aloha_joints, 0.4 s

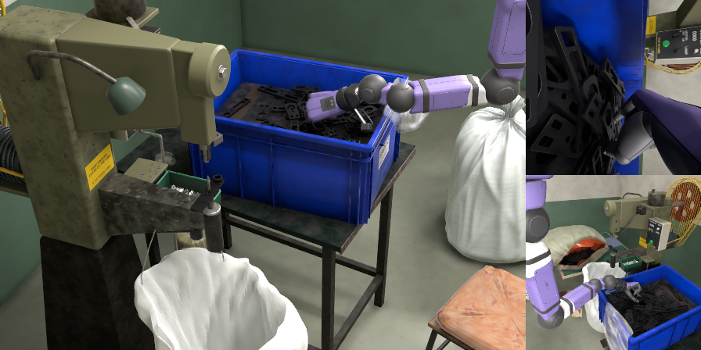R joints -26 -6 101 34 -38 -61, 475 58 230, 43 -56 -71, 81 59 2, 10, tips 14 25 122, 16 66 123, 7 32 76, -8 28 68, -17 30 59. Torso joints 444. Base. Camera -117 1760 1370, 33 -73 -59, -92 -38 -4
[-0.451, -0.107, 1.763, 0.599, -0.655, -1.066, 0.10, 0.014, 0.025, 0.122, 0.016, 0.066, 0.123, 0.007, 0.032, 0.076, -0.008, 0.028, 0.068, -0.017, 0.030, 0.059, 0.444, 0.000, 0.000, 0.000]

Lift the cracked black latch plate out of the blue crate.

[-0.427, -0.114, 1.907, 0.535, -0.779, -1.143, 0.00, 0.017, 0.039, 0.118, 0.017, 0.054, 0.120, 0.007, 0.031, 0.072, -0.008, 0.028, 0.064, -0.016, 0.030, 0.058, 0.444, 0.000, 0.000, 0.000]
